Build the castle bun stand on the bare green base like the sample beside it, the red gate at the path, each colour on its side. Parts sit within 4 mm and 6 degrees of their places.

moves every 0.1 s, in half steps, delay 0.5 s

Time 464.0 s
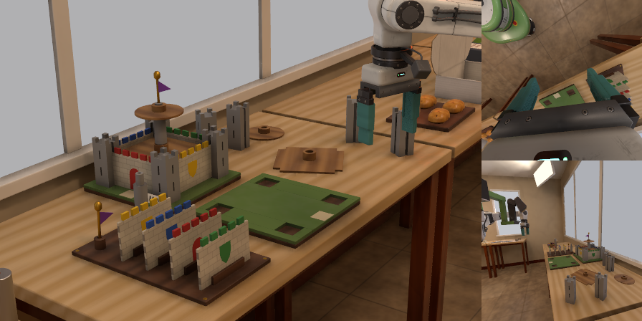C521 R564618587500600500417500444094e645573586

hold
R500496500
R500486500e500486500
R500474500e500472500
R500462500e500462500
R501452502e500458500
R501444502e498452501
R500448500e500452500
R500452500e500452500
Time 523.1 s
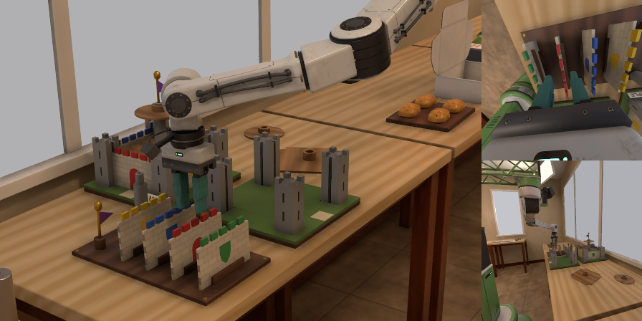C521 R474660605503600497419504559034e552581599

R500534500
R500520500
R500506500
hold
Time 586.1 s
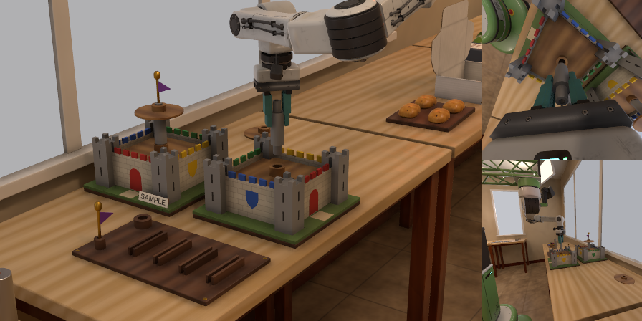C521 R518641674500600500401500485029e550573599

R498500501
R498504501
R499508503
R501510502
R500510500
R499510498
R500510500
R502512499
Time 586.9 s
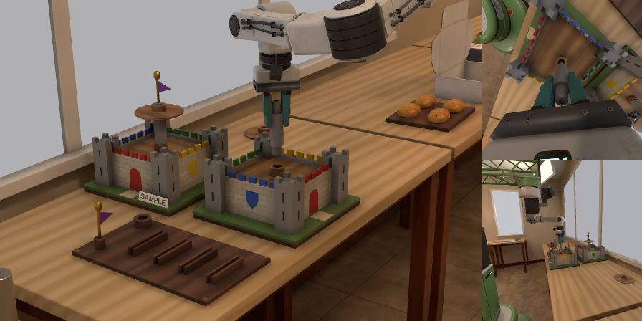C521 R518641675500600500401500485029e550573599

R502512499
R500510500
R500510500
R500510500
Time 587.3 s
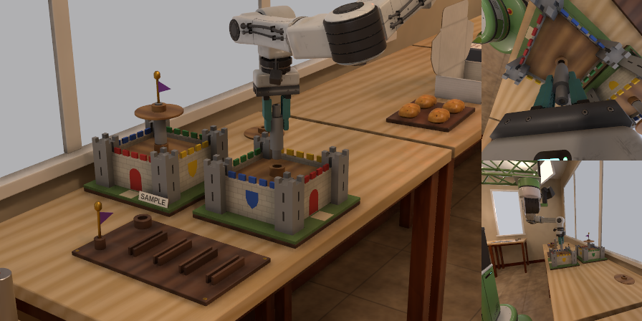C521 R518644675500600500401500485029e550575599

R500510500
R500510500
R501510502
R500510500
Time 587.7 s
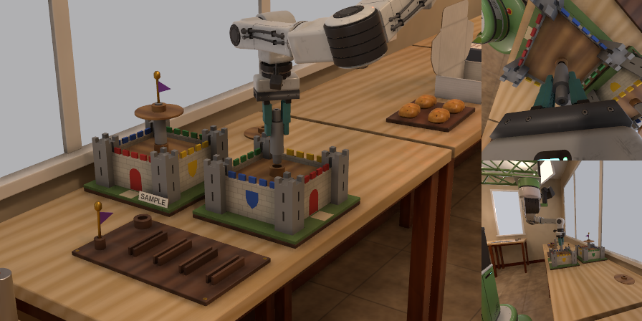C521 R518646675500600500401500485029e550576599

R500512500
R500512500
R500510500
R502510499
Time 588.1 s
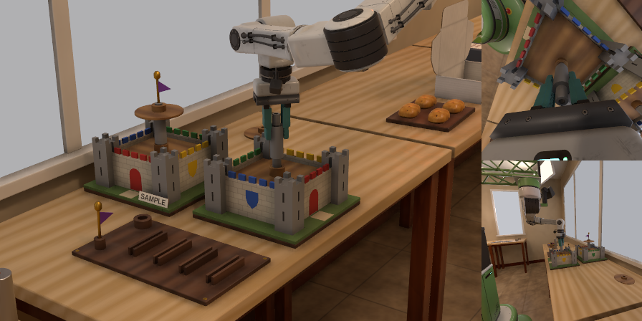C521 R518649675500600500401500485029e550578600

R502510499
R500506500
hold
R500500500
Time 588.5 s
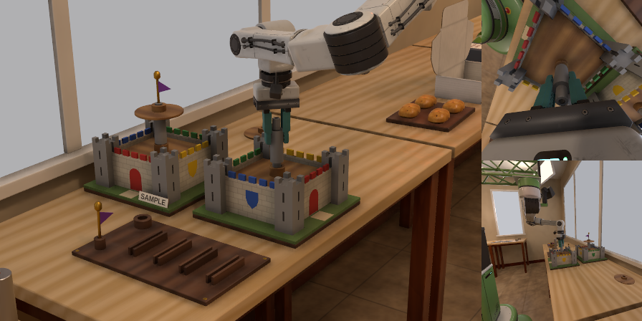C521 R518651675500600500401500485029e550579600

hold
R500500500500500500517
hold
hold
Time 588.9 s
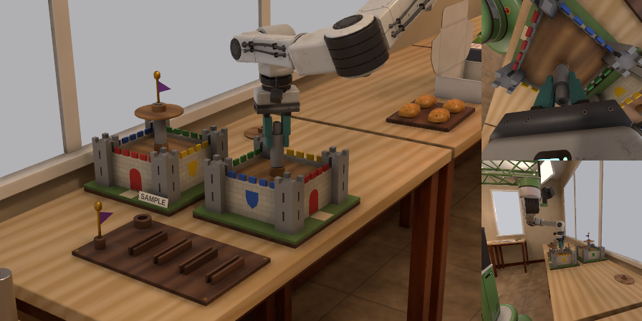C521 R518653675500600500401500485029e551580600

hold
hold
hold
hold
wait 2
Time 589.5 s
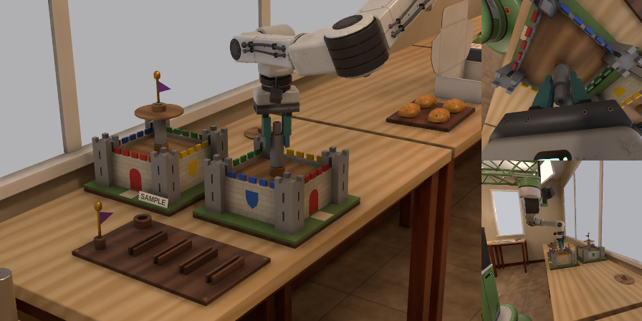C521 R518653675500600500401500485038e551580600

hold
R500478500
R500454500500500500516
R502428499
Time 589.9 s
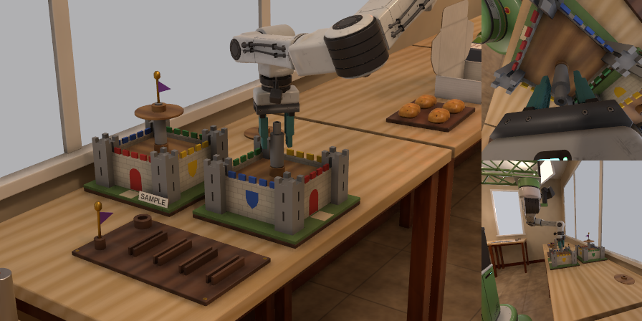C521 R518653675500600500401500485046e551580600

R501416502
R500428513e482454501
R500452530
R499482557
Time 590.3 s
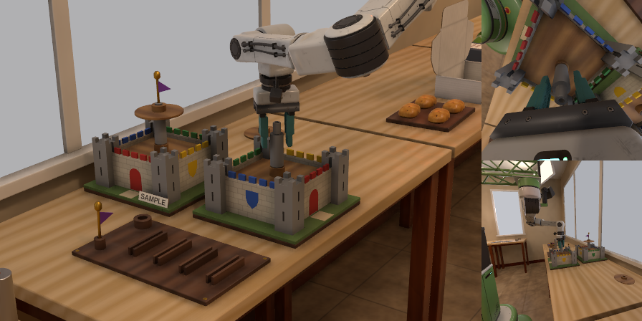C521 R518652675500600500401500485046e551579600

R498508583
R496528605
R496536618
R497540625
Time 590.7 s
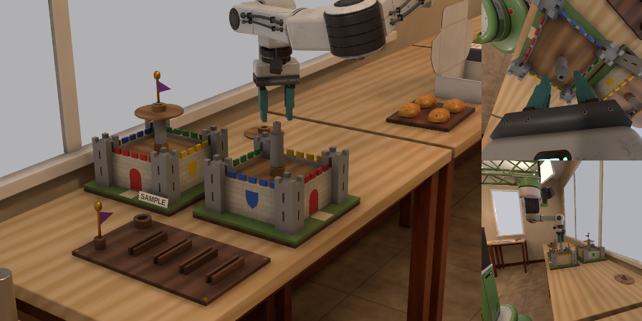C521 R518635677500600500401500485055e547569600

R497542625
R497542625e435534620
R496542623
R496540623
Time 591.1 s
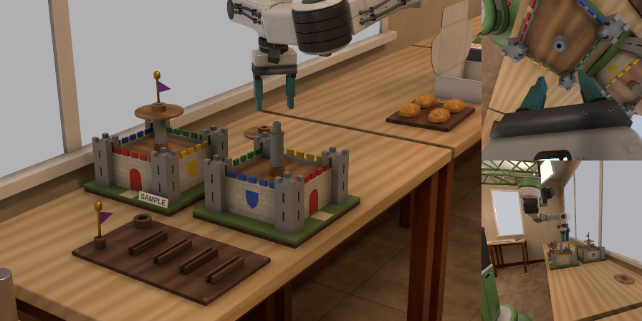C521 R517638695501600500401501485062e528575617

R497540625
R496542625
R495542624e487522623
R496542623e495514624
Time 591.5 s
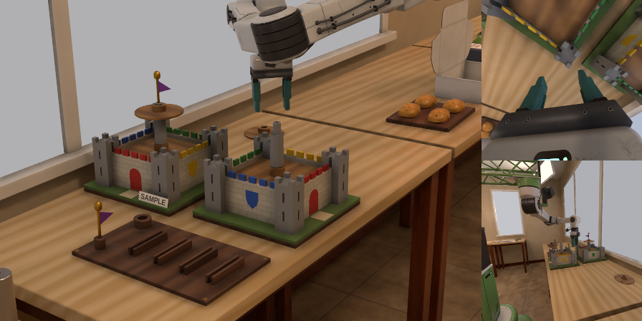C521 R516647722501600500401501485062e514583643

R495540624
R495540624
R495540624
R495540624
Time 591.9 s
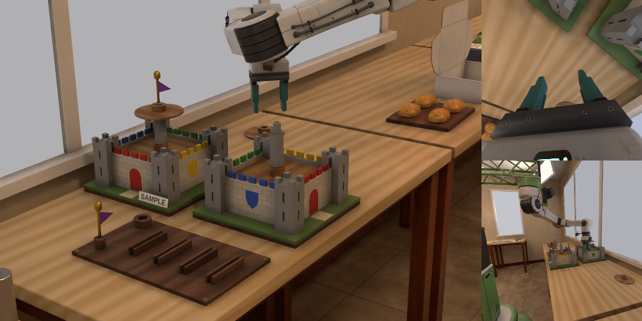C521 R516656748501600500401501485062e509590670

R494542622
R494538617
R493534609
R493526583
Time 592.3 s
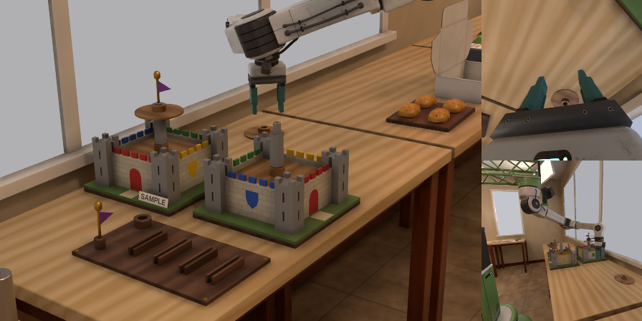C521 R515664772501600499401501485062e510593690

R495518557
R495508528
R496502509
R496498500501500502500
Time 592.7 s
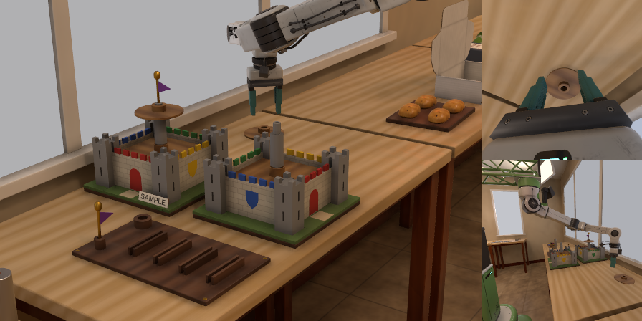C521 R514673798501600499401501485062e520595718

hold
hold
hold
hold
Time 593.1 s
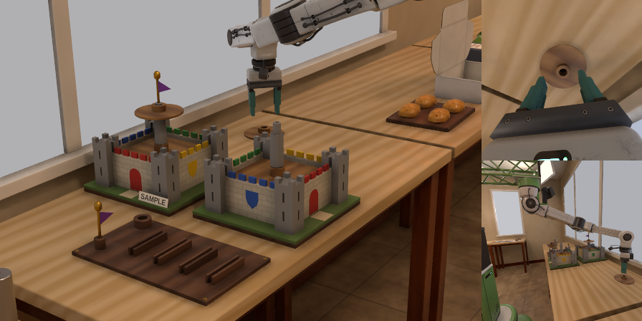C521 R514677811501600500401501485062e530595734

R499516503
R500532504
R500544504
R498548505
R499546503
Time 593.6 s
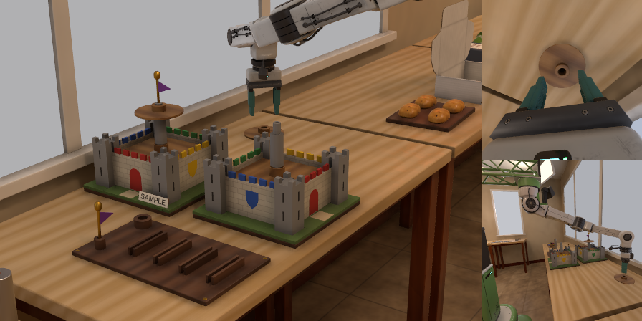C521 R513677811500600500401500485062e530594734

R500536500
R499520498
hold
hold
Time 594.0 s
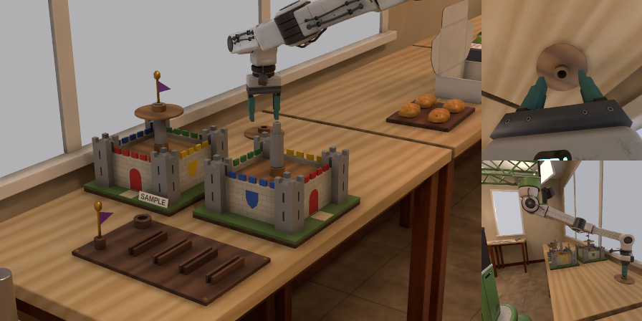C521 R513683812500600500401500485062e534596737

R501498502500500500465
hold
hold
R499500498
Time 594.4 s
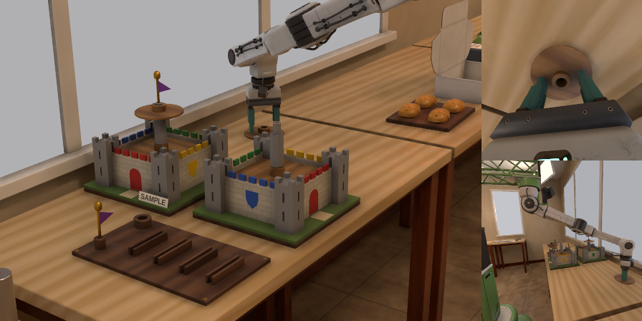C521 R513691812500600500401500485062e540599741

hold
hold
hold
hold
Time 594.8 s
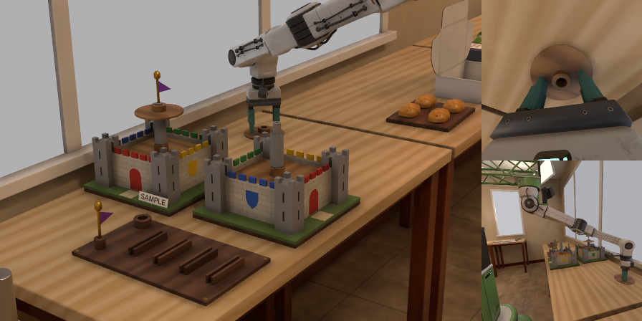C521 R513691812500600500401500485062e541599742

hold
hold
R500486500
R502472499
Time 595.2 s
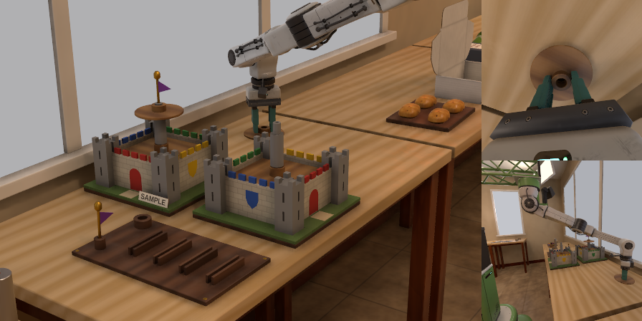C521 R513691812500600500401500485035e541599742

R500458488e451488461
R502452470500498500500e435486440
R501450443500496500500
R503452423499494498500
R502452408499492498500
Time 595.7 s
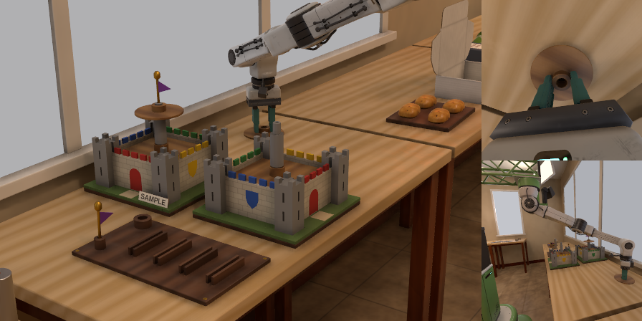C521 R513689812500600500401500485035e538598739

R503448393499490498500
R504444382499490498500e445488375
R504442377499490498500e455482376
R504444377497490499500e468482379
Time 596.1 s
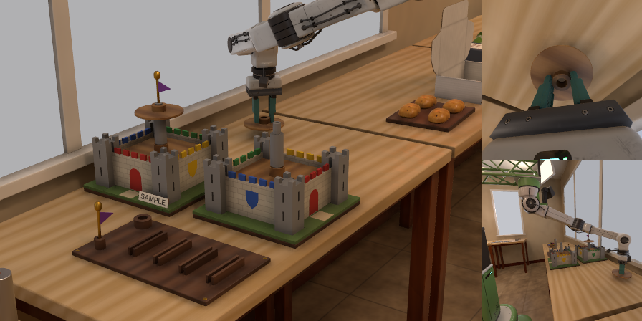C521 R513681806499600500401499484035e527596728

R503444380497490499500e479480377
R505444379499490498500e487478380
R505444379499490498500
R502444378497490499500
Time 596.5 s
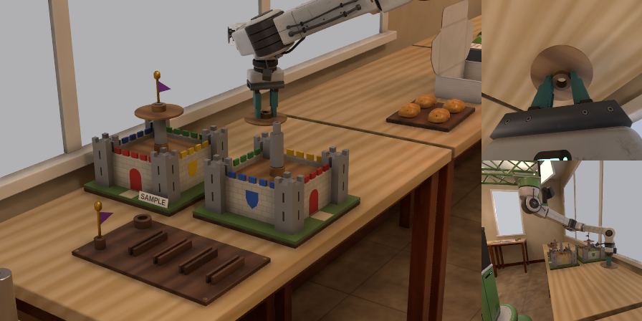C521 R514668781500600501403500477035e512594696

R503444380497490499500
R503444380500490500500e522466381
R505444379500490500500
R504444377499490498500
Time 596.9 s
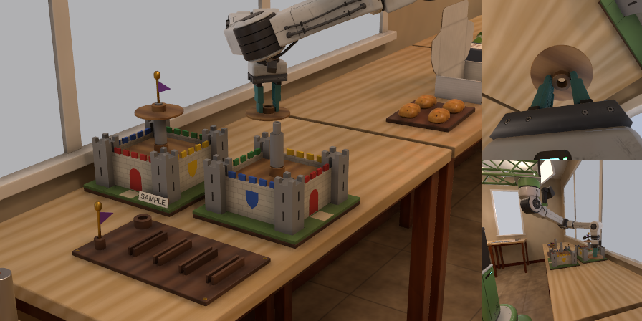C521 R515658758500600501404500470035e509591676

R503446380499490498500
R502446378497490499500
R504450377498490501500e575460386
R504456377500490500500e587456389
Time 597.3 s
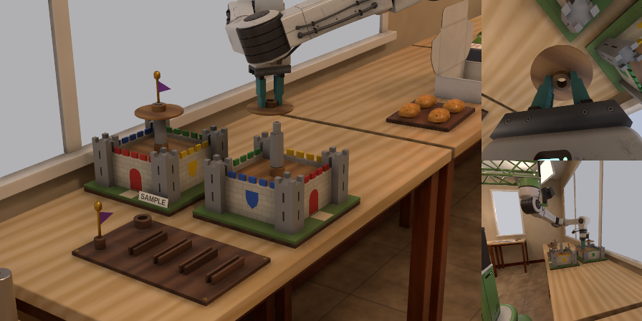C521 R516645729499600500407500463035e514584643

R504462377499490498500e596462400
R503474393499492498500
R502494417500494500500
R501516447498496501500
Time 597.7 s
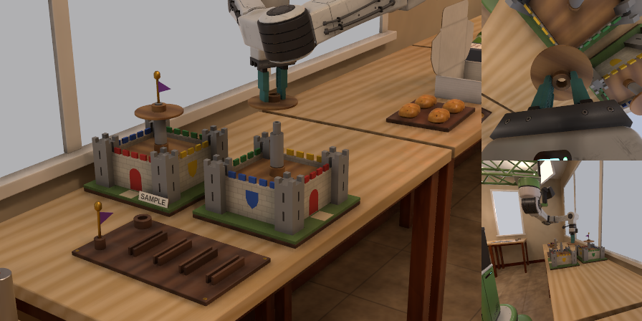C521 R517634704500600500410500456035e527576619

R500532475
R501530493
R500516500
hold
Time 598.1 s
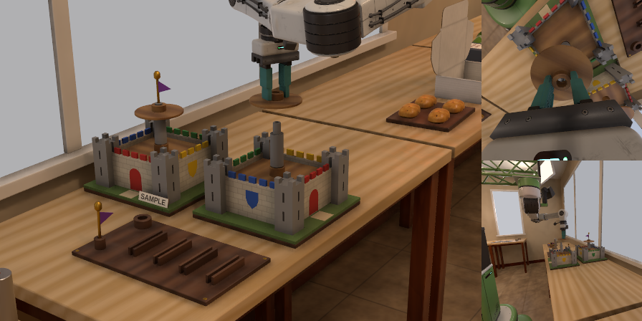C521 R518627680500600500413500450035e547571601

hold
hold
hold
hold
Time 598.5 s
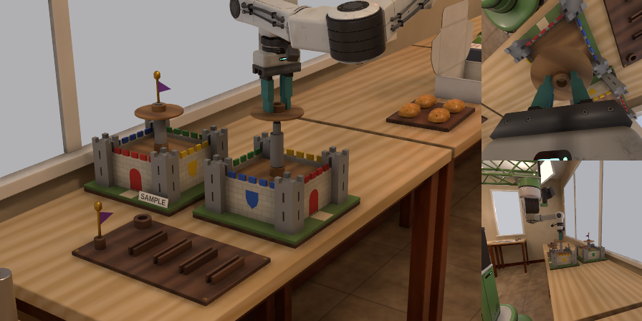C521 R518633675500600499414499449035e550574599

hold
R502500499
R502504499
R500508500
R500510500
R500510500
R500510500
R500510500
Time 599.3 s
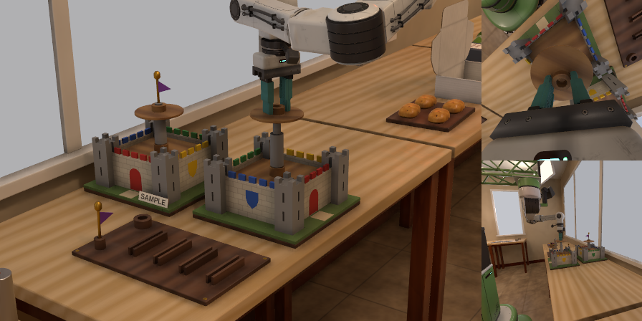C521 R518633675500600499414499449035e550574599

R500510500
R500510500
R500510500
R500512500
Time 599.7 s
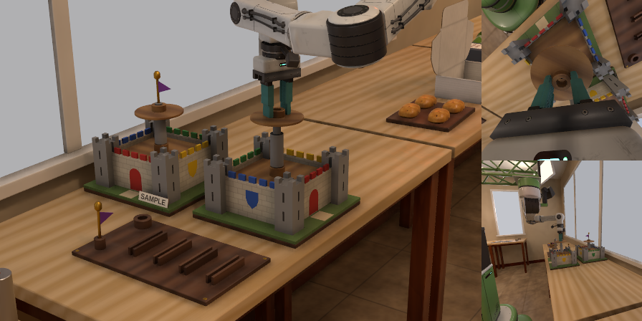C521 R518635675500600499414499449035e551576599

R500512500
R500510500
R502510499
R503510501
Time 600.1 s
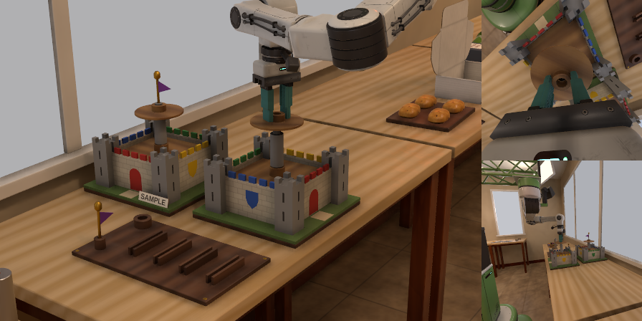C521 R518638675500600499414499449035e551577599

R501510502
R500510500
R500510500
R500506500
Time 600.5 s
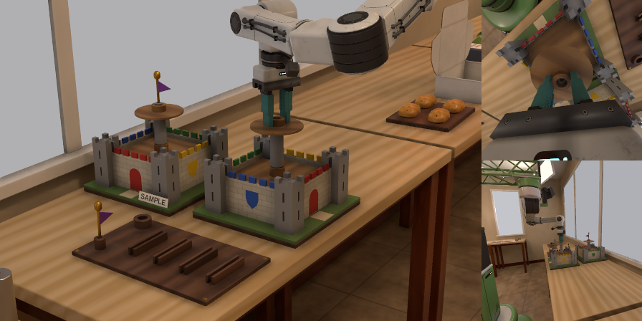C521 R518640675500600499414499449035e551579599

hold
hold
R500500500500498500517
hold
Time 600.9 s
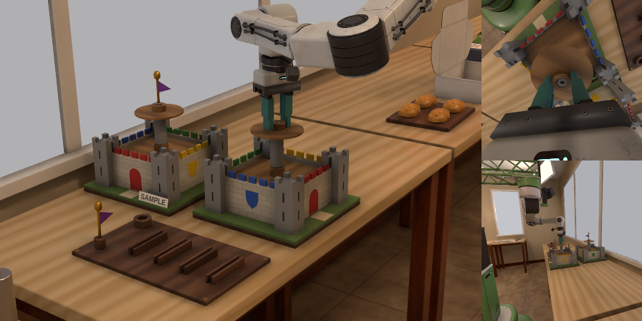C521 R518643675500600499414499449035e552580600

R500500500500500500500
hold
hold
hold
hold
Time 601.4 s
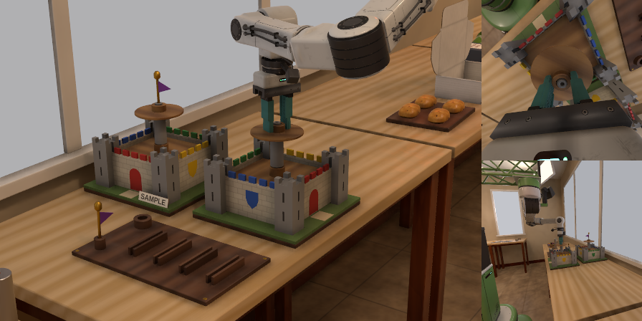C521 R518643675500600499414499448035e552581600

hold
R500480500
R500462500
R500454500
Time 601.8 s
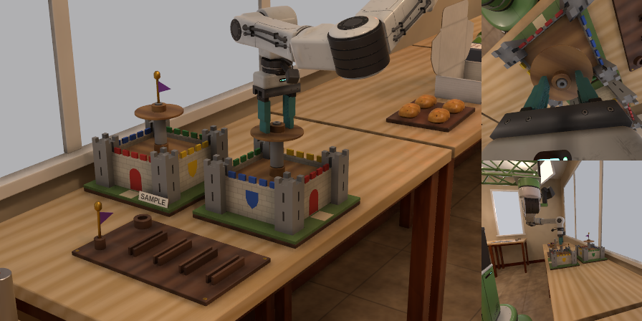C521 R518644675500600499414499449052e552581600

R500458500e491470500
R500472500
hold
hold
hold
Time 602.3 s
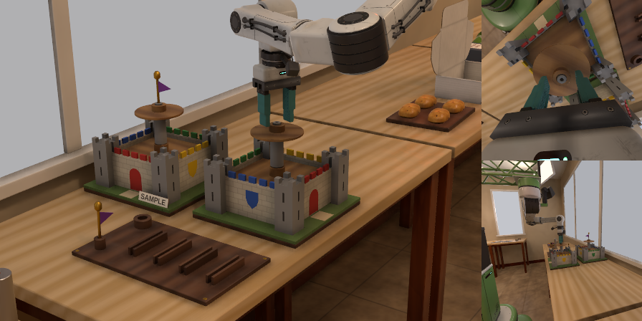C521 R518637675500600499414499449052e551577599

B500500503
B501500512
B502501524
B502502536
B503502547
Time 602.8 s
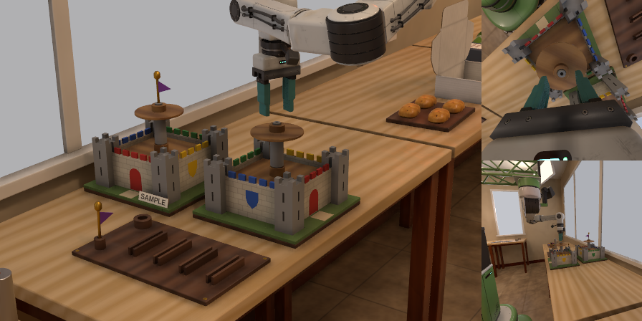C521 R518634675500600499414499449052e550574599

B504502556
B504502564
B504502570
B505503574
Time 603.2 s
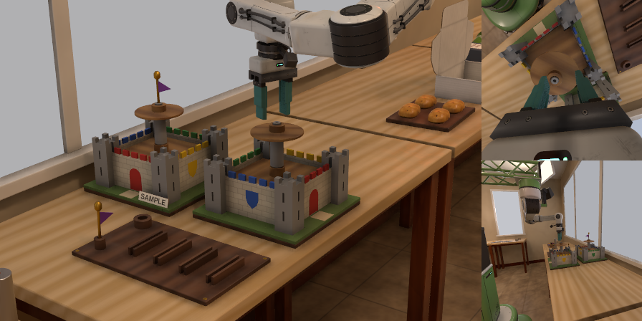C521 R515634667500600499417499444052e551574595

B505503575
B505503573
B505503570
B504502564
